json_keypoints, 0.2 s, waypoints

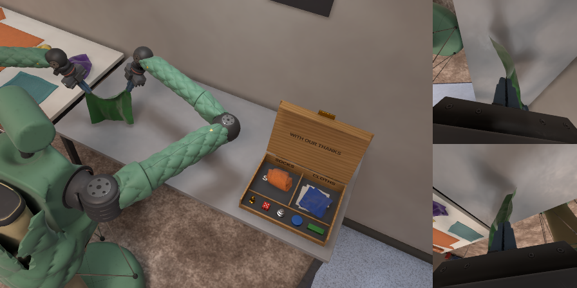R 677 66 1054, -21 38 -90, -50 -83 -23, 2. L 582 231 1053, 21 -38 -90, 96 -9 26, 2. Base. Camera -353 -814 2258, 58 23 -78, 42 -91 4
{"right": {"points": [701.8, 20.6, 1162.6, 682.4, 74.8, 1056.7, 671.5, 56.6, 1051.7]}, "left": {"points": [557.1, 276.9, 1161.1, 592.4, 229.8, 1055.9, 571.2, 231.9, 1050.2]}, "base": [0.0, 0.0, 0.000]}

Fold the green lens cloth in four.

{"right": {"points": [684.2, -19.2, 1171.5, 668.3, 36.0, 1065.7, 655.7, 21.0, 1061.7]}, "left": {"points": [558.3, 249.9, 1170.1, 589.8, 200.6, 1064.9, 570.4, 202.1, 1060.2]}}
